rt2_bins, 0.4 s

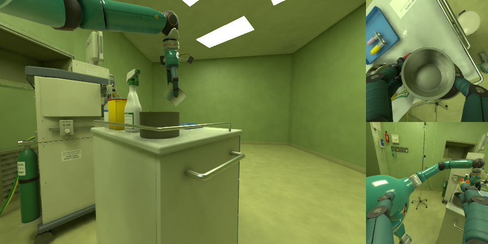R 366 -50 1258, -52 85 -7, 84 52 14, 126, tips 0 -75 146, 12 74 147, -12 74 147. L 528 469 1085, 20 9 -98, -58 -79 -19, 71, tips 0 47 145, 12 -43 146, -12 -40 147. Camera 163 64 999, 71 70 -5, 70 -71 0

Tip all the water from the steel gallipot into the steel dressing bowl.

0 128 128 128 128 128 128 0 128 128 128 128 128 128 128 128 128 160 119 125 90 90 151 141 128 128 128 128 128 128 128 128 128
